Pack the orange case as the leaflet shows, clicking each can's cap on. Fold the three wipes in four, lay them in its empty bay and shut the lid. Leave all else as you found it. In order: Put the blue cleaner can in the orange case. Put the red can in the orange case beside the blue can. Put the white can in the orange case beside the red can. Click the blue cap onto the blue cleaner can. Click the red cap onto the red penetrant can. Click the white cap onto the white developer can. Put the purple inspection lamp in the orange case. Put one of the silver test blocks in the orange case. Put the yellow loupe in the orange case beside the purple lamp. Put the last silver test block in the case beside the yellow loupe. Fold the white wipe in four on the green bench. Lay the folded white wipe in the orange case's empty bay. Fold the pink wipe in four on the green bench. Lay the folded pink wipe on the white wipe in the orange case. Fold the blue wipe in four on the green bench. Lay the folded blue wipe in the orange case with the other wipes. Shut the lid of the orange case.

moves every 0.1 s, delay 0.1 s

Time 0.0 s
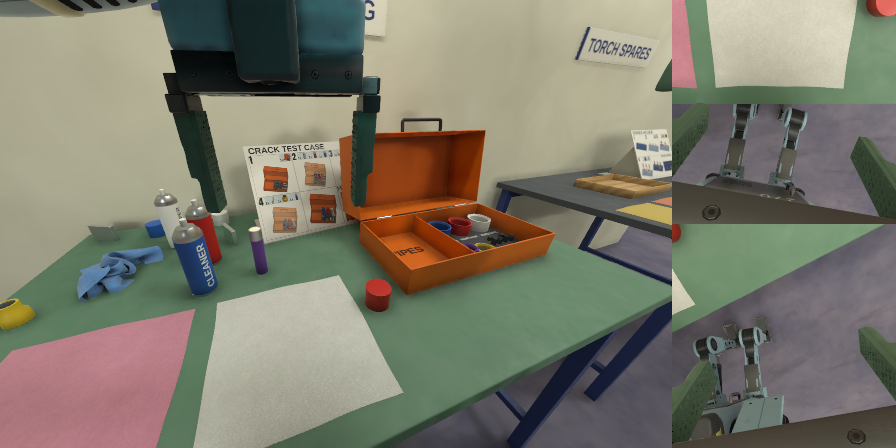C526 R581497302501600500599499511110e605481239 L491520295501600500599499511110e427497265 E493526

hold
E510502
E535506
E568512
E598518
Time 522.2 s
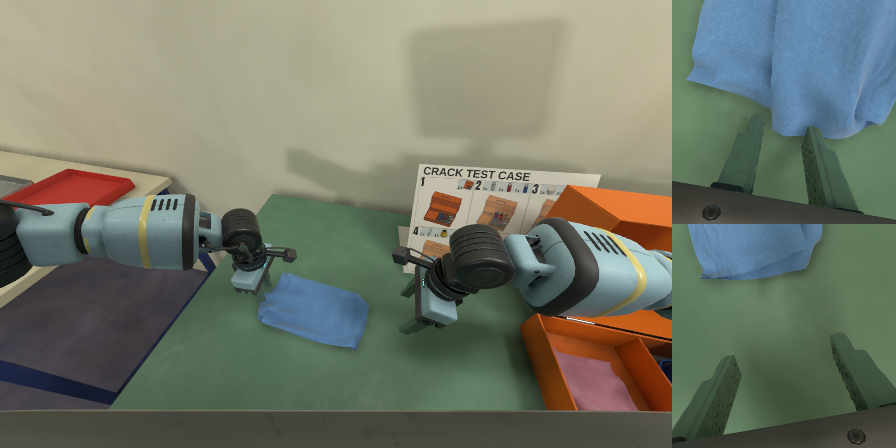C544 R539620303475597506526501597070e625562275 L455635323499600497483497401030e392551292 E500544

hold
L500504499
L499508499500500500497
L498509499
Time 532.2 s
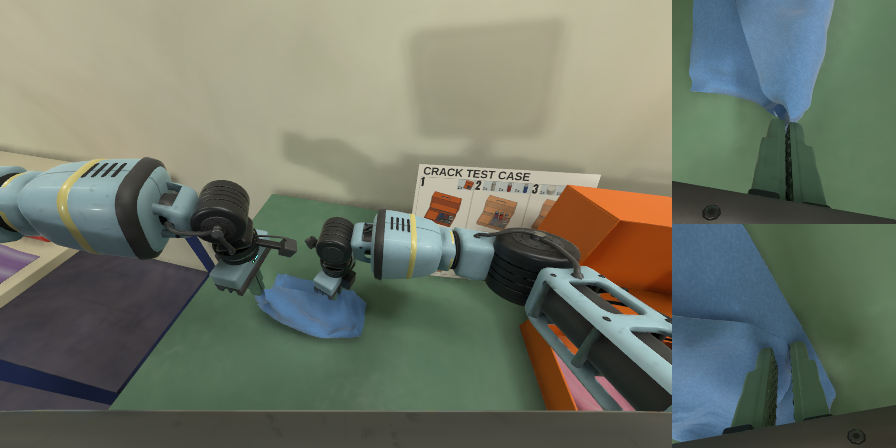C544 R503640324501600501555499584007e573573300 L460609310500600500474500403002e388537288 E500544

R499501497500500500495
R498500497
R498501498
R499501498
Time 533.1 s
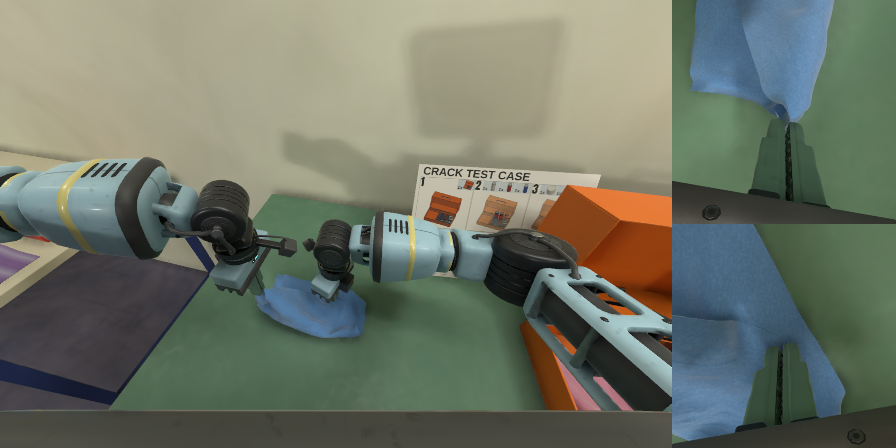C544 R502640323501600501555499584002e573573300 L460609310500600500474500403002e388537288 E500544

R500487499
R500488498
hold
R499498500
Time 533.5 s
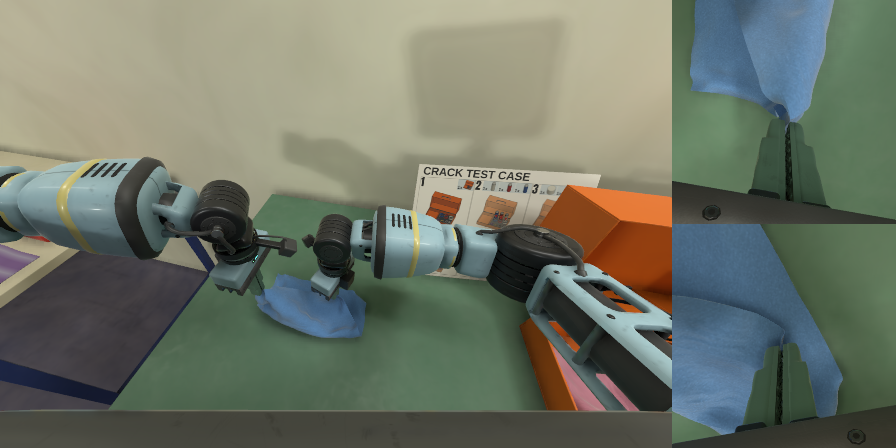C544 R502635322501600501555499584002e574571300 L460609310500600500474500403002e388537288 E500544

hold
R500499500
hold
hold
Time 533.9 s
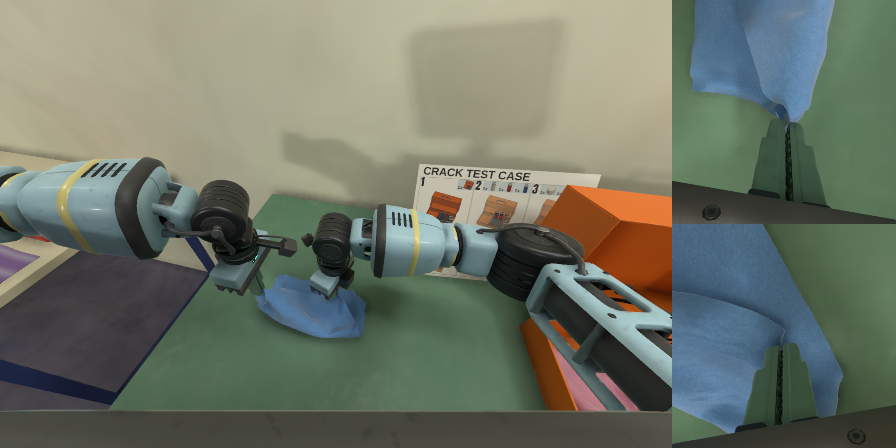C544 R502635322501600501555499584002e574571300 L460609310500600500474500403002e388537288 E500544

hold
R503495498500499500500 L501498503500501500500
R506489495500497500500e508491502 L502495508500502500500
R509483493500496500500 L504492513500503500500
R512479490500495500500 L504491516500503500500
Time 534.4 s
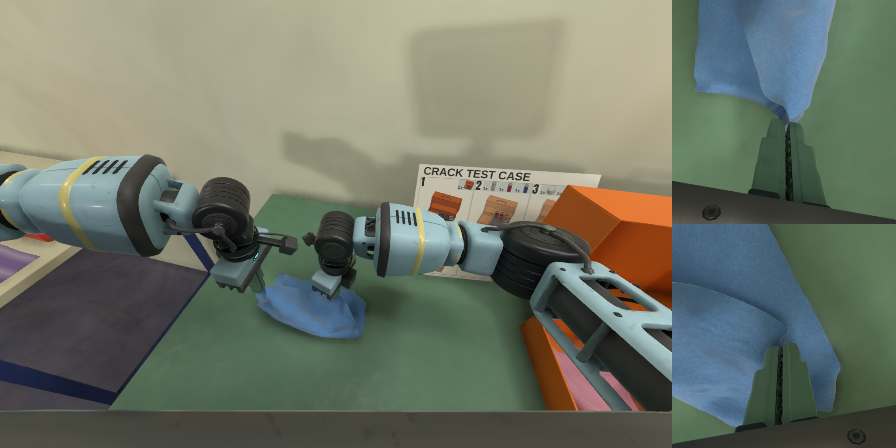C544 R503632321500600501553499585002e576569300 L460608311500600500473500404002e389536289 E500544

R513475489500494500500 L505490517500504500500
R513476489500494500500 L506489516500504500500
R512476489499494499500 L506488515501503500500
R512476490499494499500 L507487513501502500500
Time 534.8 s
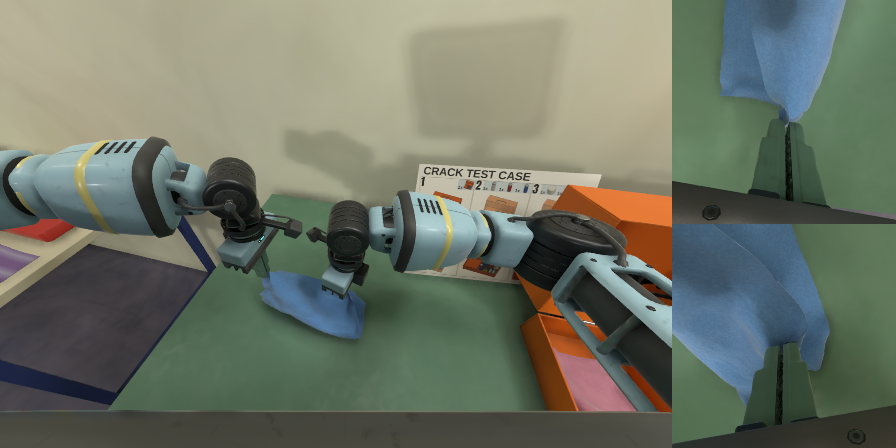C544 R508622316500600501546499589002e582564300 L463603318500600500468500405002e392535291 E500544

R513476490500495500500 L508486512
R513476489500495500500 L508485511
R513476491500494500500 L509485510e511490504
R513477494500494500500 L509485510
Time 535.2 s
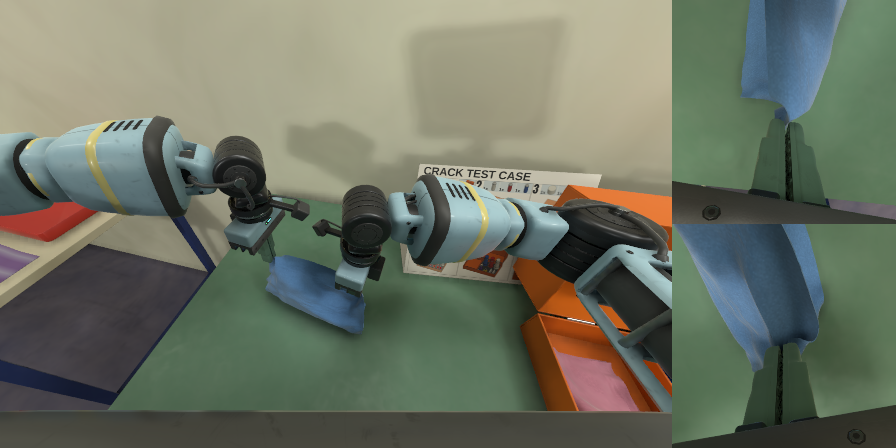C544 R514610311500600501538499593002e589558299 L466596324500600500466500406002e397531293 E500544

R514477500499496499500 L509485510
R515478505499498499500 L508485511
R515477510500498500500e513484496 L508484511
R515478511 L509484510
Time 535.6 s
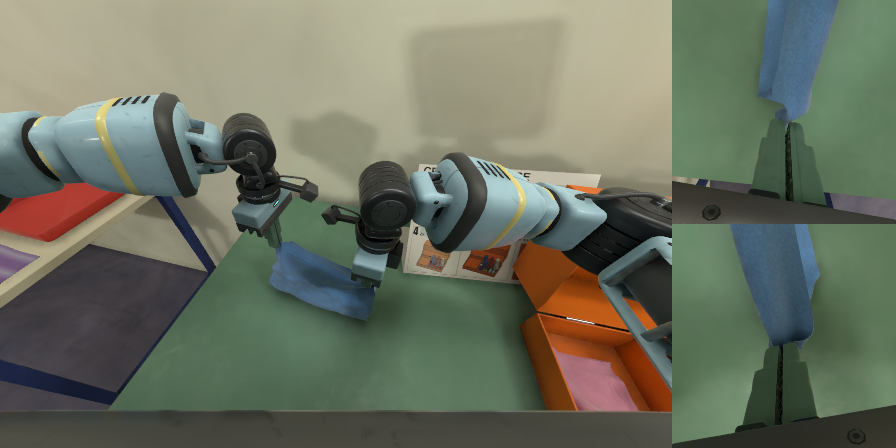C544 R520600311500600500533500594002e595552298 L470590329500600500466500406002e401528295 E500544

R515478512500498499500 L509484510
R515478512500498499500 L509485510
R515478512500498499500 L509485510
R515478512 L508485510
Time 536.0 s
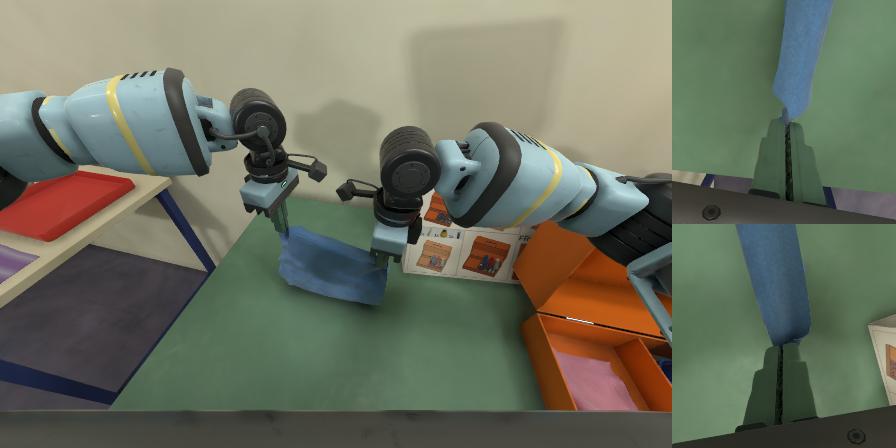C544 R526590317500600500530500595002e599547296 L474583333500600500466500406002e407525296 E500544

R515478511500498500500 L509484510
R515477511 L509484510
R516478511500498499500e508484495 L509485510
R515479511500498499500e508477494 L508486510
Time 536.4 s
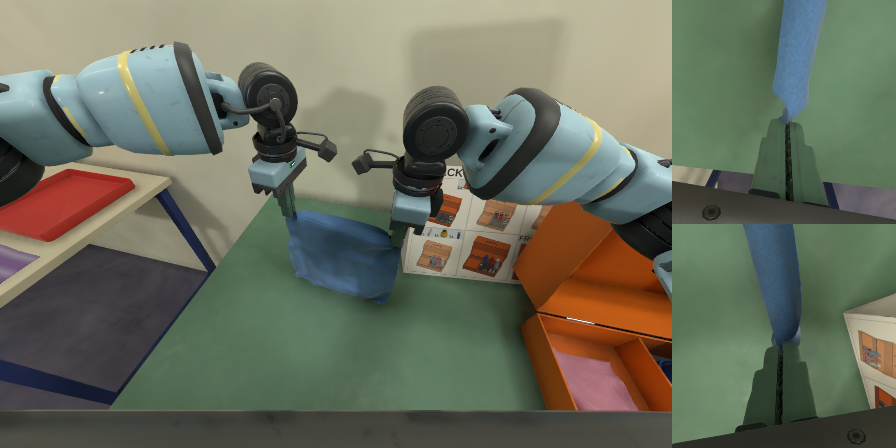C544 R533581321499600500528500596002e602541294 L478576337500600500466500406002e412523298 E500544

R512482509e507481494 L506487509
R509487507 L505491506
R505494504500499499500 L502495503
hold
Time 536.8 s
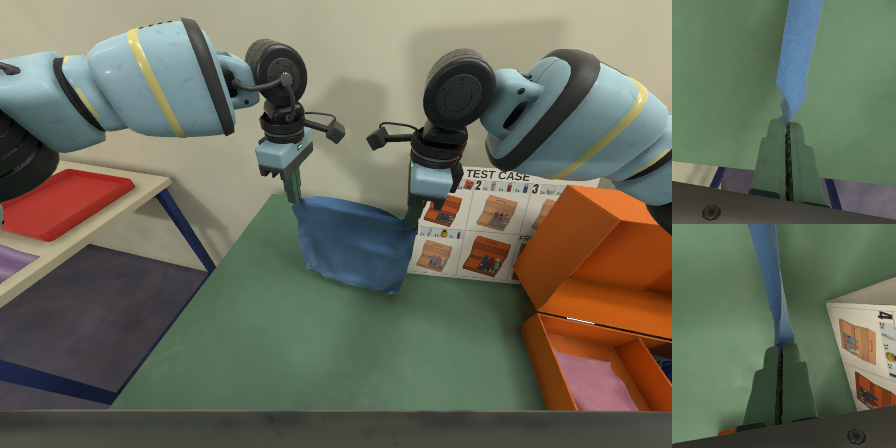C544 R538574325500600500526500596002e604536293 L481572340500600500466500406002e416521298 E500544

hold
hold
L500500500
hold
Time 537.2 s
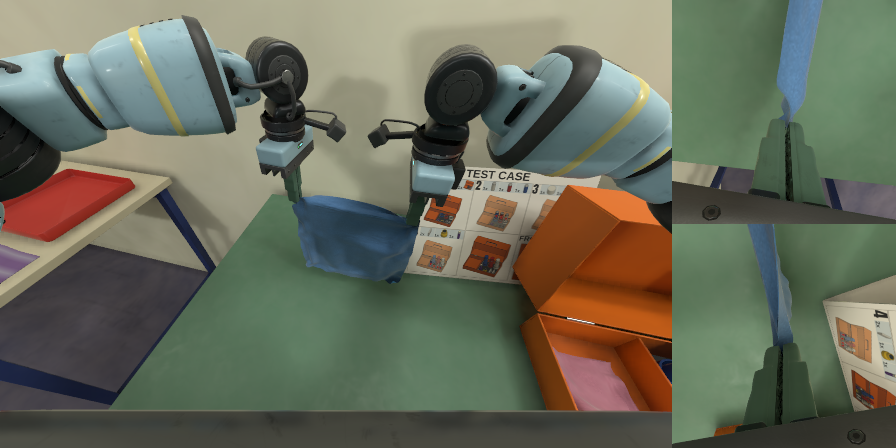C544 R538574325500600500526500597002e604536293 L481571340500600500466500406002e416521298 E500544

R500500500500500500500
hold
hold
R500501500 L500501500
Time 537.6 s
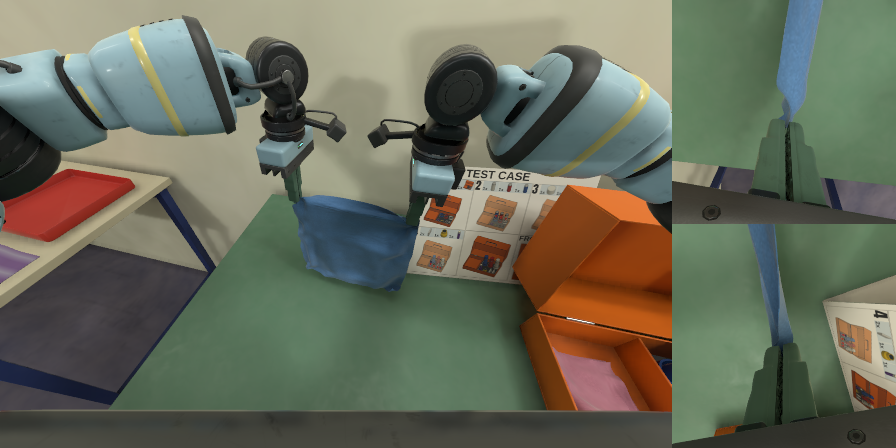C544 R538574325500600500526500597002e604536293 L481571340500600500466500406002e416521298 E500544

R501505501 L499505502500502500500
R501510501500500500500 L498509503500503500500
R501515500 L496515501500504500500
R501518497 L496518498500503500500
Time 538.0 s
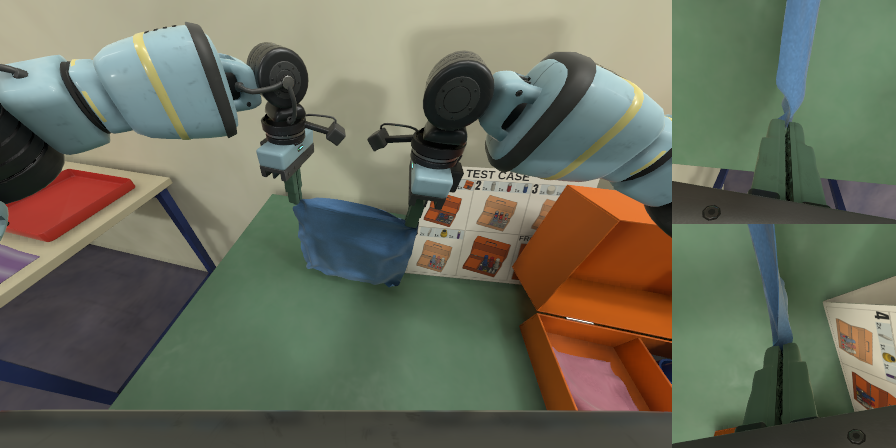C544 R538576325500600500526500597002e604537293 L480574341500600500464500407002e416523298 E500544

R499519492500500500500 L496518492500502500500
R498516487 L495516487
R497514483 L494514483
R496512481 L493512481
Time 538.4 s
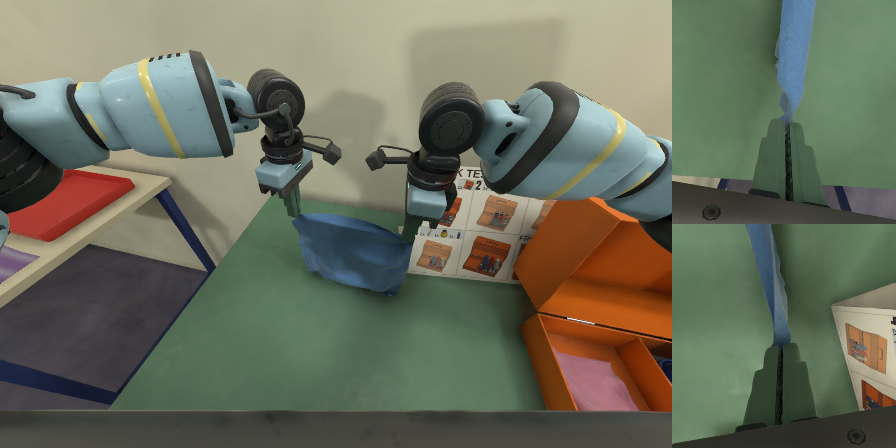C544 R537584321500600500526500597002e606542292 L479582337501600500461500408002e411526298 E500544

R496512480 L494511481
R497512480e503502498 L494511481
R497513481 L494513481
R496513481500500500500 L494513481
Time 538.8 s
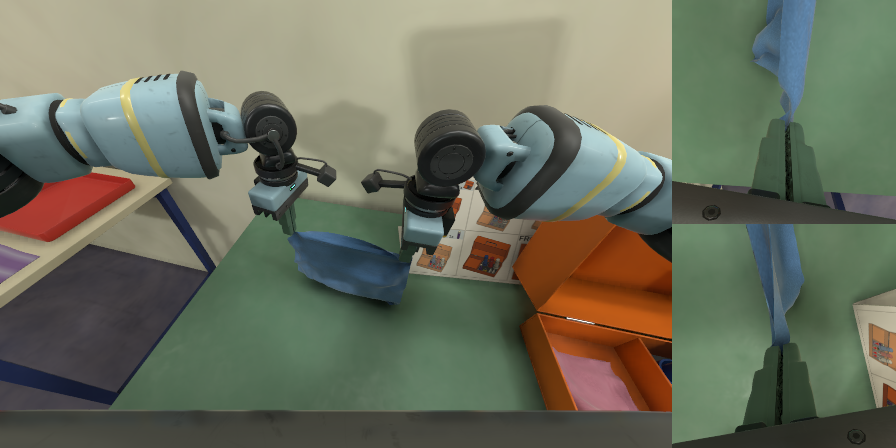C544 R535589313500600501526499597002e607544292 L476587329500600500461500408002e405528296 E500544

R496514481 L494514482
R497514482 L494513482
R497514482 L494514482e493501497
R497514481 L494514482
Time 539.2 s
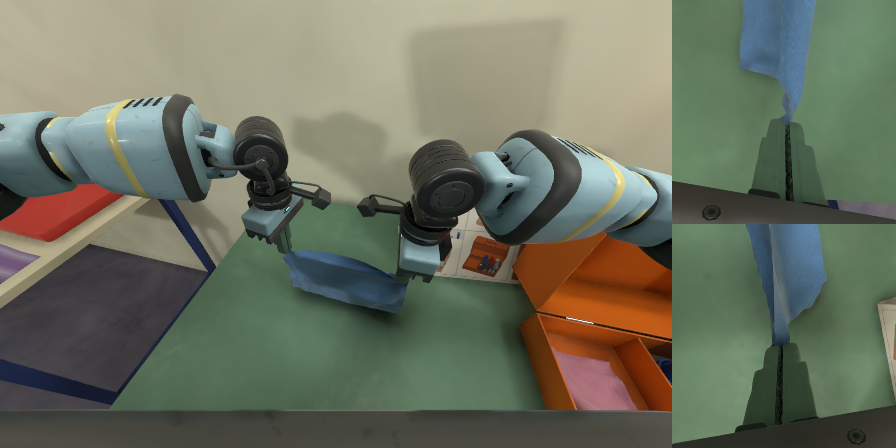C544 R533595306500600501526499597002e607547292 L474593321501600500461500408002e401529295 E500544

R497514481 L494513482
R496513482 L494513482
R496514482499500500500 L494514482
R497514482 L494513482
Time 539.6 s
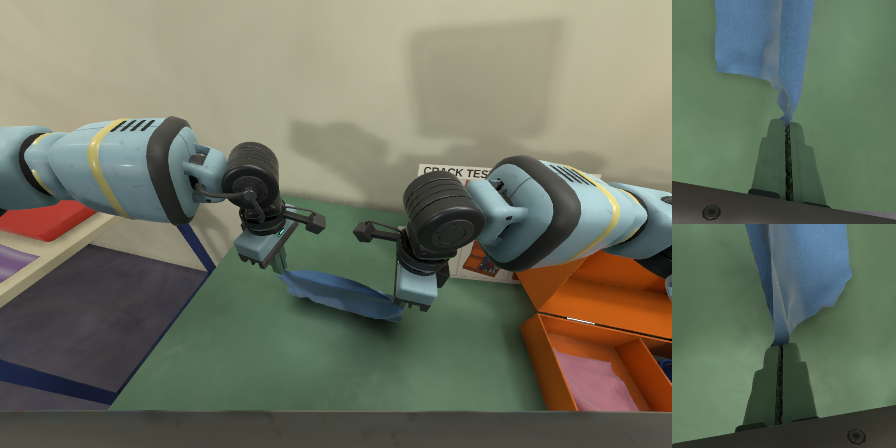C544 R530601298500600501526499597002e606550292 L472598313501600500461500408002e398531293 E500544

R498511485 L495511485
R498508489e498501501 L496508490
R499505494 L497504495
hold
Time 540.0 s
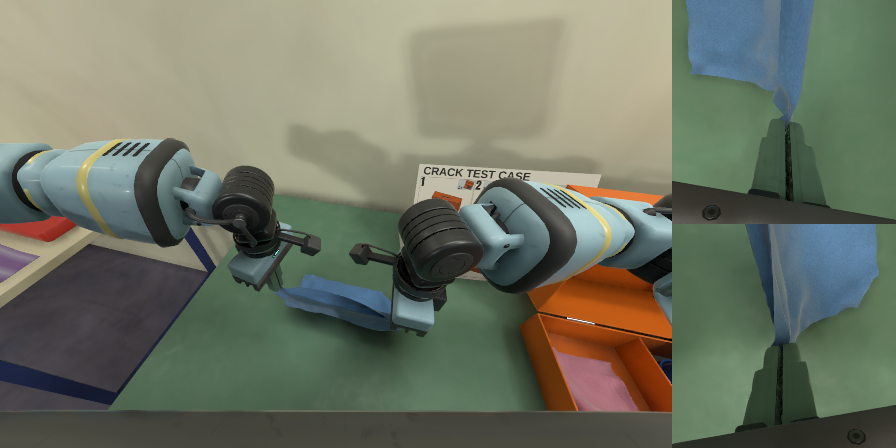C544 R529605292499600501526500597002e605552293 L471603308500600500461500408002e396533293 E500544

hold
hold
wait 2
R503502502 L500502502
R504505505501500499500 L501505505501500501500
